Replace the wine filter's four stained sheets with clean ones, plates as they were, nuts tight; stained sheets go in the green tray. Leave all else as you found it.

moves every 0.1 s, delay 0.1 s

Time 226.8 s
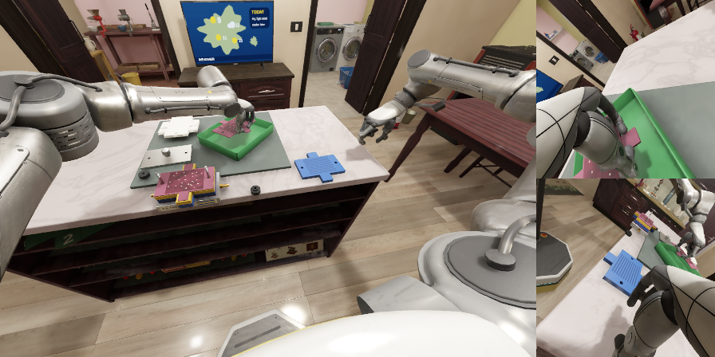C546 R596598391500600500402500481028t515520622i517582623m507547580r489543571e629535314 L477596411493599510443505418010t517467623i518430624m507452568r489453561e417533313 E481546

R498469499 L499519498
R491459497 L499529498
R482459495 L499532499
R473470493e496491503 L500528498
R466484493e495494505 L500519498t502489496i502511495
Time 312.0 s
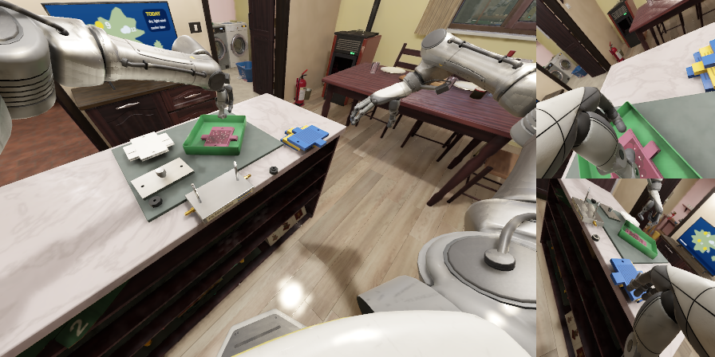C546 R599586406495600501402495517103t508484630i525618631m506618632r489619628e627537319 L462581414500600501476501403016t516471622i518427623m507453580r489456572e422513308 E481546

hold
hold
hold
hold
hold
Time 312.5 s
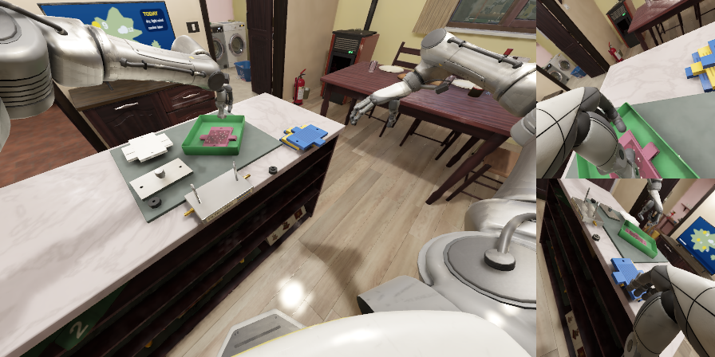C546 R598587405495600500402495517103t508484630i525618631m506618632r489619628e626537317 L461581414500600501476500403016t516471622i518427623m507453580r489456572e421513308 E481546

hold
hold
R499497499r500499500 L498499498500499500500
R497487499t500504502i500497502m500497502r500496502 L488499497500495500500
R493478500500502500500t500505501i500498500m500499500 L475498497501491500500
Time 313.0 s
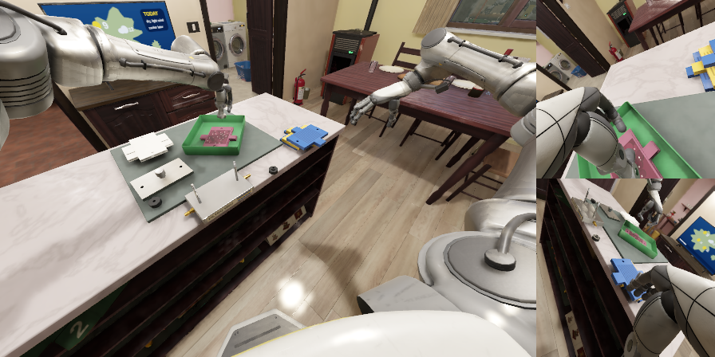C546 R598586405495600500402495517103t508485630i525618631m506618632r489618629e626537318 L460581414500600500477500403016t516471622i518427623m507453580r489456572e421513308 E481546

R485481504500506500500t500518504i500491503m500495501 L463498497501486501500
R476490508500509499500t500501501i500498502m500498502 L455498496500483501500e494492495
R471496511500511499500t499506501i500497501m500498501 L453499497500482501500e495493495
R470498512500512499500t499519501i499488502m500493501 L452498497501481501500e494495496
R470498512500513500500t499496499i500499500m501500500 L452498497501481501500e494498497
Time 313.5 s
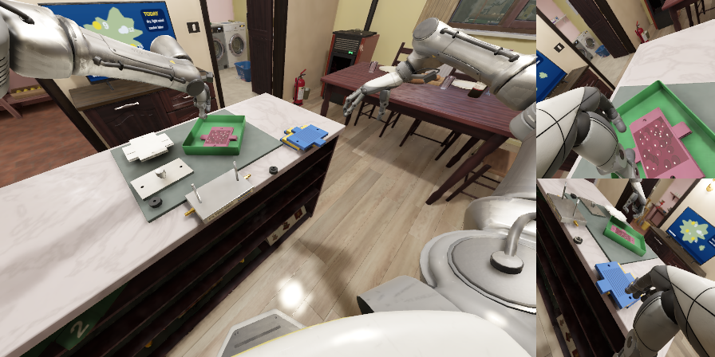C546 R588580410496600500405497530099t510496634i525611635m506614634r489615630e625535319 L440581413499600501505501400016t516471622i518427623m507453580r489456572e416507304 E481546

R470499512500512500500t498488498i501506498 L452497497501481501500e495500498
R470499512501512500500i501509498m500504500 L452498496500481501500
R469499512501512500500 L453499496500481501500e489510501
R469499511500512500500 L452499497500481502500
R469498511500512499500 L452499497500481502500
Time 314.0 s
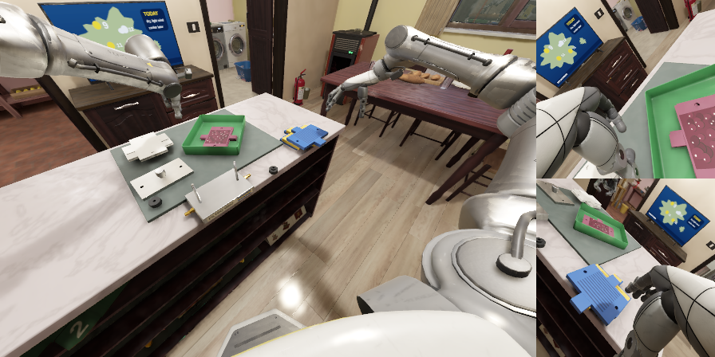C546 R572580417497600500414497551103t509489632i525614634m506614635r489615630e622535322 L415580412497600501539502408016t516471622i518427623m507453580r489456572e411506302 E481546

R470499512501512499500t500499500 L456502497501482501500e492517505
R471500512501512500500 L460506497501482501500e492521506
R473502510501512500500 L466520497500486501500
R477506508500511499500 L475532498500492501500
R480514507500509499500 L486540498500496501500e493532507
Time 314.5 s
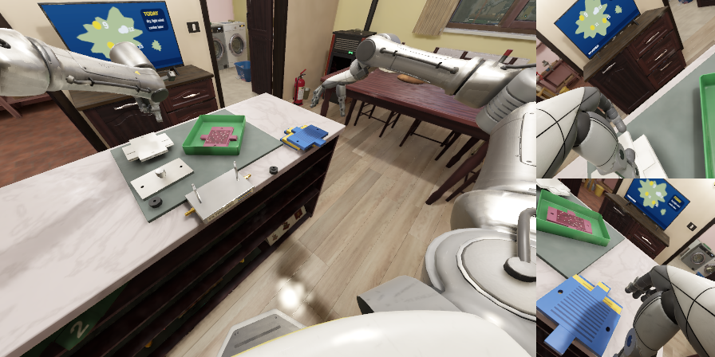C546 R558581424498600501427498569103t508488632i525614634m506614635r489615630e617535328 L394586412496600500564503423016t516471622i518427623m507453580r489456572e406513303 E481546

R483521506501506500500 L495540498e493532506
R489528503 L499532497e497525506
R494531501 L500521498e501517504
R498531499500500500500 L500509498
R499527498e496509504
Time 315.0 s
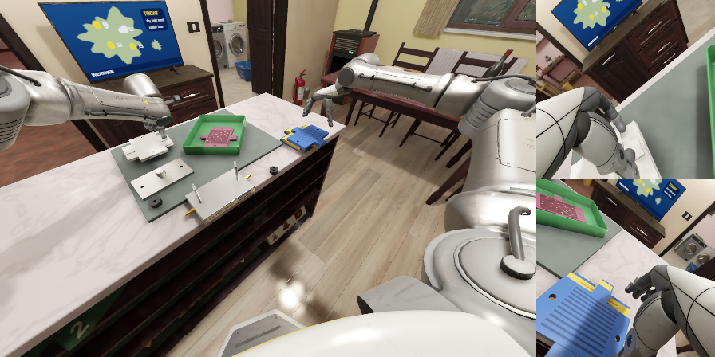C546 R552595426499600501432499574103t508488632i525614634m506614635r489615630e614540331 L392603412495600500566503425016t516471622i518427623m507453580r489456572e403525305 E481546

R500515498e497506503
R499504498e497504503
hold
hold
R500498499 L499503495
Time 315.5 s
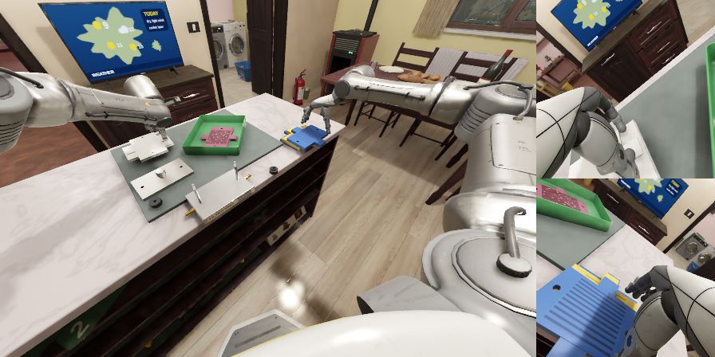C546 R552601426499600500433499574103t508488632i525614634m506614635r489615630e614542332 L392603412495600500566503425016t516471622i518427623m507453580r489456572e403525306 E481546

L499507491
L498508491500500499500
L498506494
L499505496
L500505498t500498500i500501500
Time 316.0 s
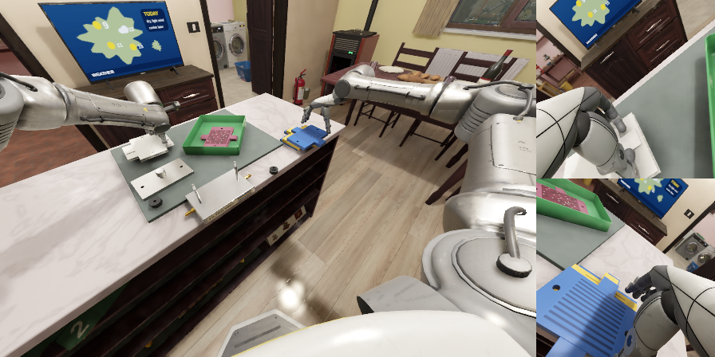C546 R552601426499600500433499574103t508488632i525614634m506614635r489615630e614542332 L391606409496600500566503425016t516471622i518427623m507453580r489456572e401525305 E481546

Lt501495500i501504500
L499501498500501500500
Lt501495500i501504500
L499500498500500500500t500499500i500501500
Lt500496499i500505498m500500499r500500499
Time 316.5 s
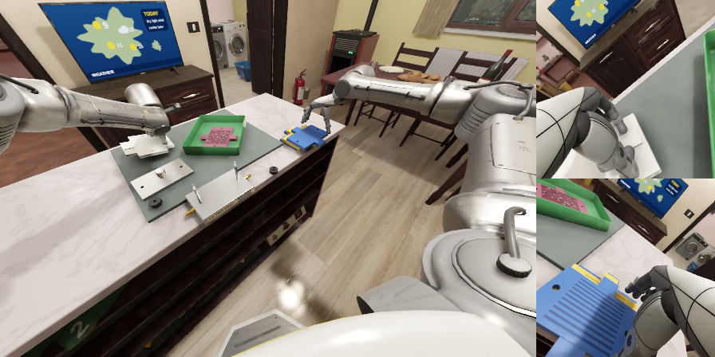C546 R552601426499600500433499574103t508488632i525614634m506614635r489615630e614542332 L391607409496600500565503424010t517467622i518430624m507453580r489456572e400526305 E481546

Lt500495499i500506498m500500498r500500498
Lr500500497
Lt501494498m500500498
L500497498t501493498i501506498m500500498r500500498
L500495498t500492497i501507497m500500498
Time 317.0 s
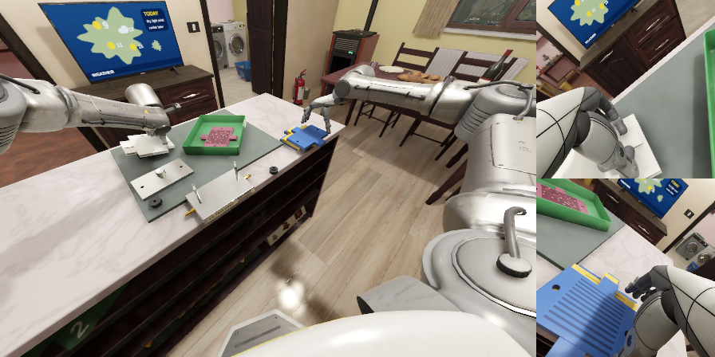C546 R552601426499600500433499574103t508488632i525614634m506614635r489615630e614542332 L391608409496600500565502424010t517467623i518431624m507452577r489456569e401526305 E481546

L500492498t501491497i502508497m500500498r500500498
L499491498t501490497i502509497
L499493498t501490497i502510496m500500498
Lt501489497i501511496r500499499
Lt501489496i501512495m500500497r500499498
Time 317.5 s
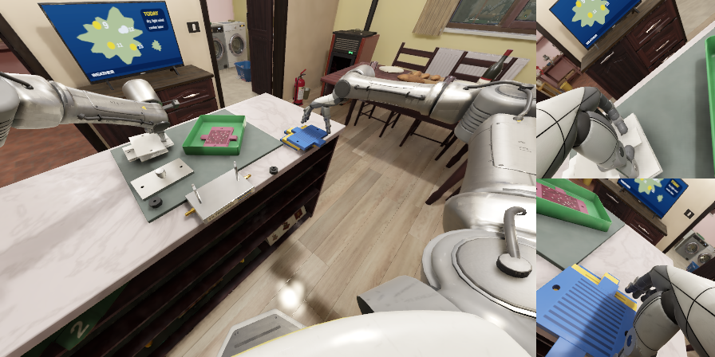C546 R552601426499600500433499574103t508488632i525614634m506614635r489615630e614542332 L391605409496600500565502424010t517467622i519431624m507452574r489456566e400525304 E481546

Lt501490497i501510496m500500497r500499497
L500498498t501490497m500500497
L500492498t501490497m500500497r500499497
L500484498t501491497i502509496m500499497r500499497
L500472498t501491497e506489500
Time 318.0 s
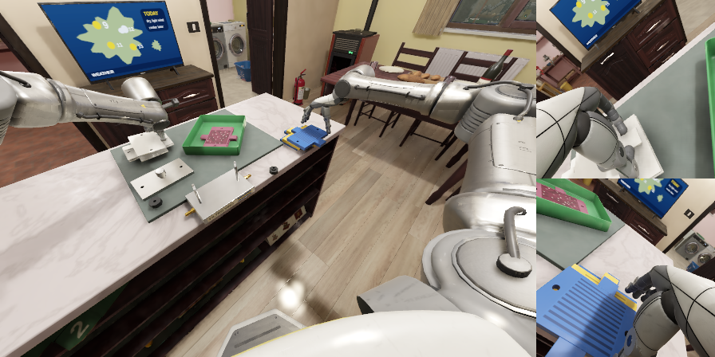C546 R552601426499600500433499574103t508488632i525614634m506614635r489615630e614542332 L391603409496600500565502424010t517467623i518431624m507452570r489454562e400524304 E481546

L500463497t500491497
L504454494t501490497i501510496
L509453489500501500500t501491497i501509497
L516463482500508500500t501490497i501510496e495472485
L523478475500516500500t501488496i502511495
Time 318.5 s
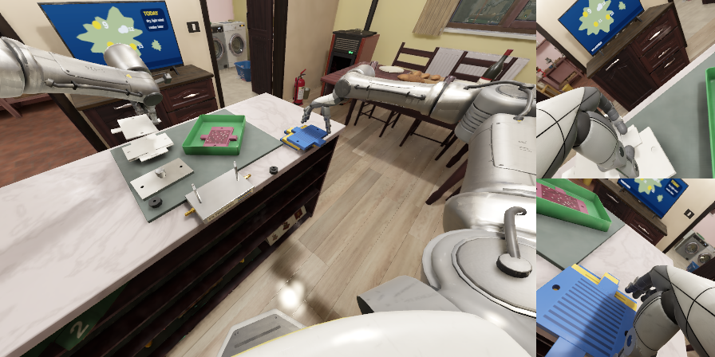C546 R552600426499600500433499574103t508488632i525614634m506614635r489615630e614542332 L394582407496600500564503423010t517467623i518431624m507451568r489454561e400512300 E481546

L528490470500519500500t501487495i502513494
L532497466499519500500t501485495i502514494
L535500465499520499500t502484494i503516493e485486480
L536500464499520499500t501482493i503517491e486487480
L536500464500520499500t501482493m500500499e487490482
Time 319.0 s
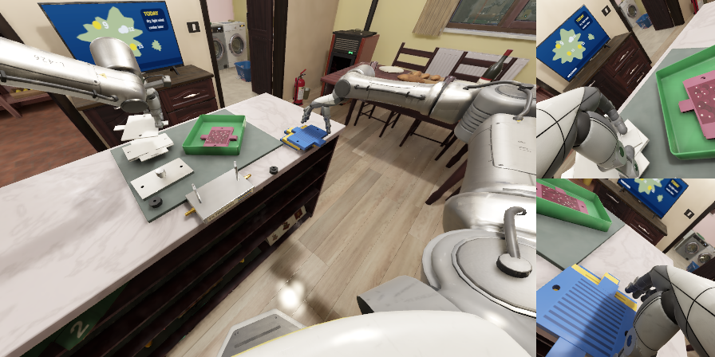C546 R552600427499600500433499574103t508488632i525614634m506614635r489615630e614542332 L411578391495600502534503406010t517467623i518431624m507451568r489454561e392499287 E481546

L536500464500520499500t501482494i503517492
L535501464499520499500t501482494
L535500464499520499500t501482493
L535500464499520499500t501483493e493496489
L536500464499520499500t501484494i503516493e496495490
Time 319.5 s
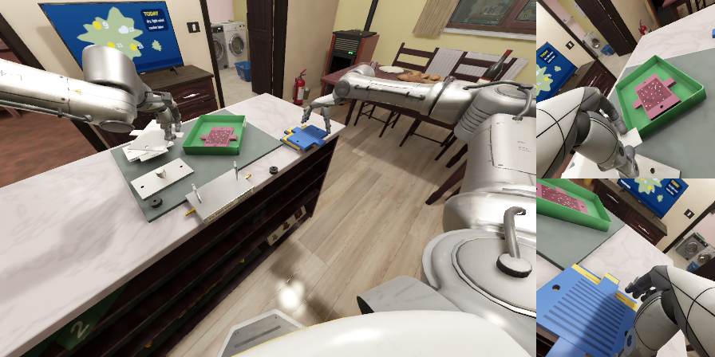C546 R552601427499600500433499574103t508488632i525614634m506614635r489615630e614542332 L429578373496600504499504400010t517467623i518431624m507451567r489454561e385495277 E481546

L536500464499520499500t501484494i502515493e497496492
L536500465499520499500t501484494i502515493e497497494
L535501465499520499500t501485494e498497496
L535501464500520499500t501485494e500497497
L536500464500520499500t501484494
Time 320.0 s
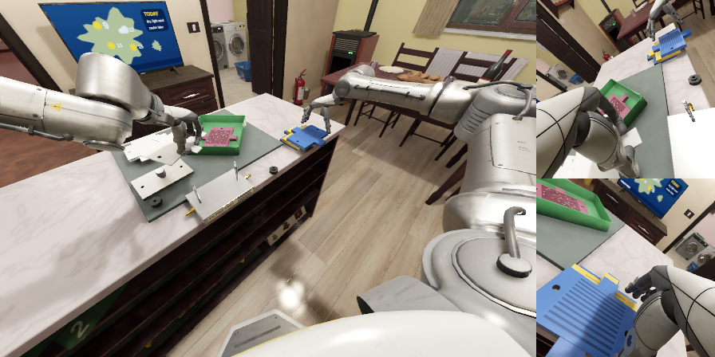C546 R552601427499600500433499574103t508488632i525614634m506614635r489615630e614542332 L448579355497600504464503407010t517467623i518431624m507451567r489454561e382492272 E481546

L536500464499520500500t501484494
L535500465499520500500t501484494i503516493
L534501466499519499500t501484494
L530504470499517499500t501484494
L524507475500514499500t501484494
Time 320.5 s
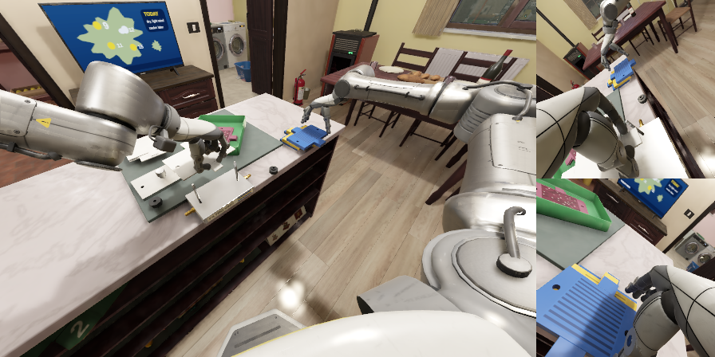C546 R552601427499600500433499574103t508488632i525614634m506614635r489615630e613542332 L466579338499600505434503425010t517467623i518431624m507451567r489454561e383490271 E481546

L514512484500509499500t501485494i503515493
L506515492t501485494
L501511497t500489496i501511495r500499499
Lt500493498i500508497e502501503
Lt500492498
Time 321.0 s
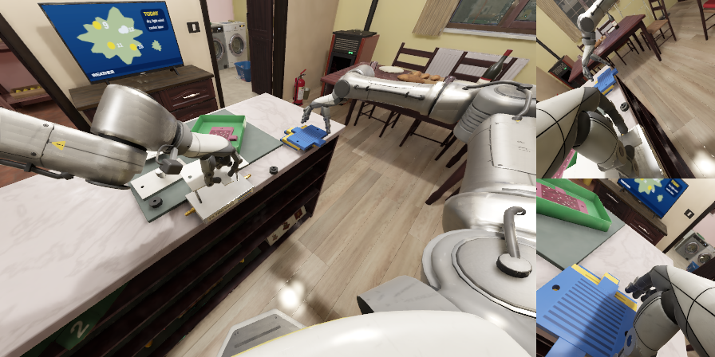C546 R552601427499600500433499574103t508488632i525614634m506614635r489615630e614542332 L472584332500600505427503432010t517467622i518431624m507451567r489453560e383495275 E481546

Lt500492497i501508496
R499500498 Lt500492497
R498505497 L499502500499500498500t500492497
R497511495500500499500 L499505500498499497500t500492498
R498515495 L499507500497499497500t500491497i501509496
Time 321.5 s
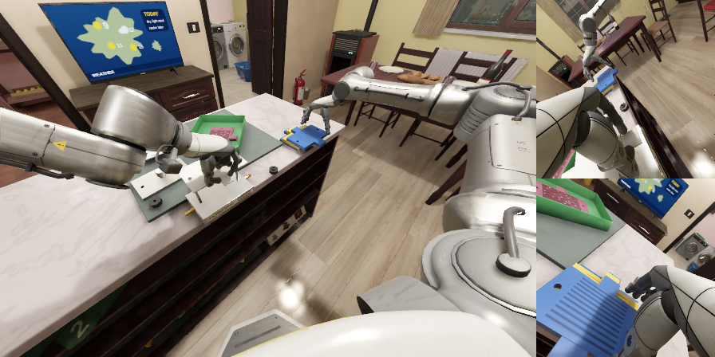C546 R551602426499600501432499574103t508488632i525614634m506614635r489615630e614543332 L472585333502600504427504432010t517467623i518431624m507451567r489453560e383495275 E481546

R499515497t500503501i500497501m500498501r500498501 L499507500497499497500t500490497
R500508498t501506501i500493501m500495500r500495501 L499507500t500490497
R499502498500501500500t501506501i500494501m500495500r500495501 L499506499500499499500t500491497
Rt500503500i500496500r500495500 L499507499t500491497
R499499498500500500500t501504500i500495500m500494501r500495500 L499507499t500491497
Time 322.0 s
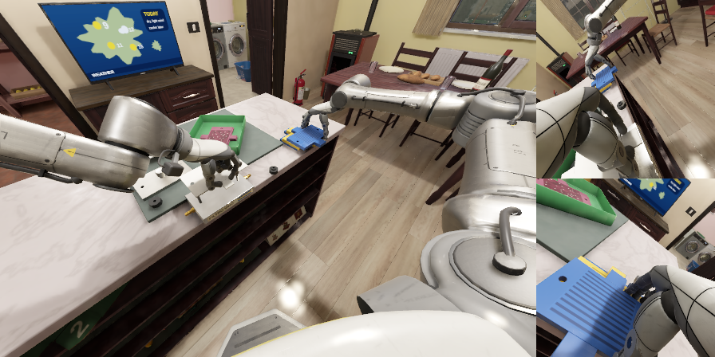C546 R551607425499600501433499574099t509494634i525608635m506610635r489610631e614545332 L472589333505600501428504431010t517467623i518431624m507451567r489453560e381499277 E481546

R500499499500499500500i500495500m500493501r500495500 L500504499t500491497
Rt500501500i500501500r500495500 Lt500491497
Rm500495500r500495500 Lt500491497
Rt500505501i500497500m500499500r500499500 Lt500491497
Rt501524502i499487501m500496500r500498500 Lt500491497
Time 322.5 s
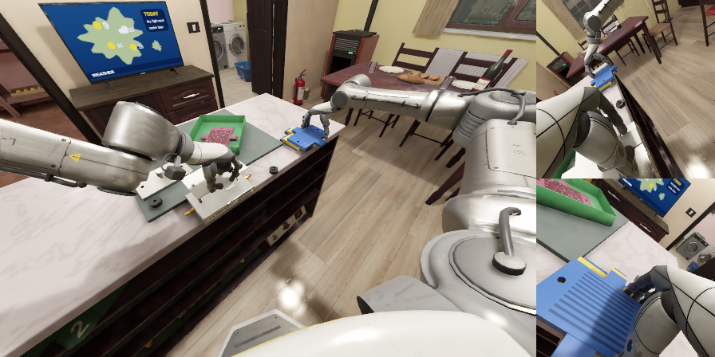C546 R551607426499600501433499574096t509493633i525607635m506604635r489604631e614545332 L472590333505600501428504430010t517467623i518431624m507451567r489453560e380502279 E481546

Rt502543499i499477501m500490500r500495501 L499500499t500491497i501508497
Rt504554495i498471501m500485500r500492501 Lt500491497
Rt503553495m500484500r500491501 Lt500491497
Rt503552494i498469500m500483500 L500504499t500491497
Rt503552494 L500511499t500491497
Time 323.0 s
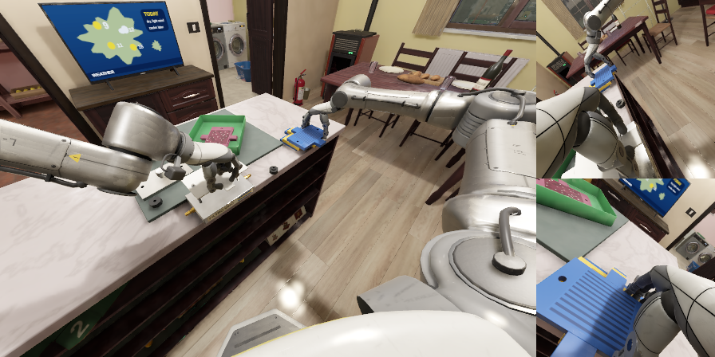C546 R551607426499600501433499574091t510497634i525604635m506605635r489605631e614545332 L472591333505600501428504430010t517467623i518431624m507451567r489453560e380502279 E481546

Rt503552494 L499517499499500500500t500491497
Rt503552494 L499519498t500491497
R499494498t503552494 L500519498499501501500t500491497
R499486498t503552494 L500519499t500491497
R500471499t503552494 L500519499t500491497
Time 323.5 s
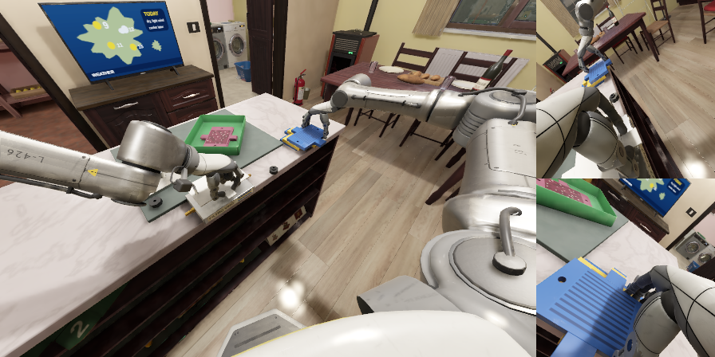C546 R551606425499600500433499574091t510497634i525604635m506605635r489605631e614545332 L472600333504600499428502431010t517467623i518431624m507451567r489453560e379510283 E481546

R499456499t503552494 L499519498499500500500t500491497
R496446497t503552494e496479500 L499516498t500491497
R492444494t503552494e494479502 L499513498t500491497
R485453491t503552494e493484503 L499508498t500496499i501504499
R477468487t503552494e493488503 Lt500501500i500499500
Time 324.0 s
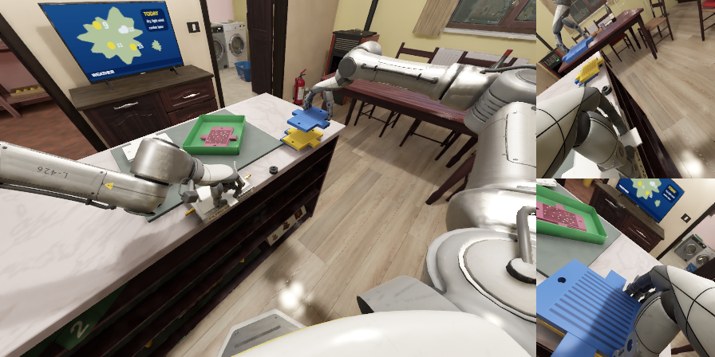C546 R549583424499600501433499574091t510497634i525604635m506605635r489605631e614536331 L472609333504600498428501431010t517467623i518431624m507451567r489453560e378519286 E481546

R471483484t502552494
R468492482t502552494 Lt500501500
R466497481t502552494 L500500499t500502500i500498500
R465499481t502552494 Lt500502500i500497500
R466499481t502552494 L500490499t499506500i499493500m500500501r500501501
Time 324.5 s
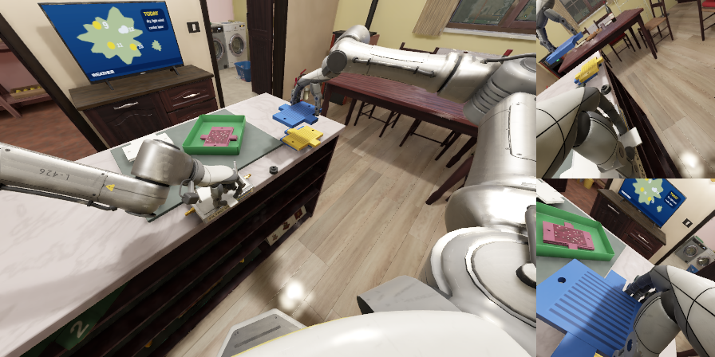C546 R533577416500600501433499574091t510497634i525604635m506605635r489605631e611532332 L472609333504600498428501431013t516469623i518429623m507451567r489453560e378520286 E481546

R467499481t502552494 L499476499m500501506r500502505
R467498481t502552494 L499460498i499498500m500502508r500501505e511454486
R467498480t502552494 L499449499t500498499m499501509r500502509
R468498479t502552494 L494447503500500501500i500504500m499500507r500502507
R468499478t502552494e486499509 L486452508t501494499i501505499m500500504
